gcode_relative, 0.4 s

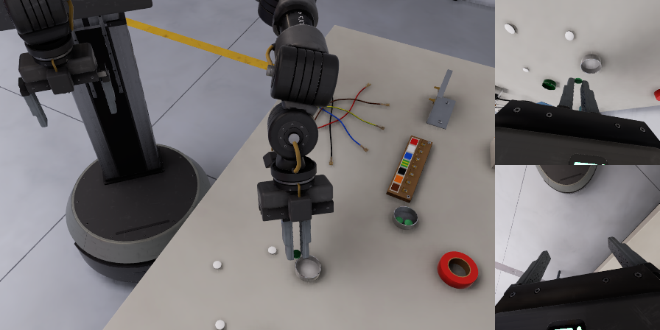R 457 -4 185, 0 0 -100, 0 100 0, 110. L 773 302 74, 46 -6 -89, 14 99 0, 14. Camera 1111 126 716, -63 18 -75, 28 96 -1

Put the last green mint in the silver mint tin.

T2 G91 G1 X-14.9 Y91.5 Z0.1 A-0.1 B0.9 C3.2 S10.1
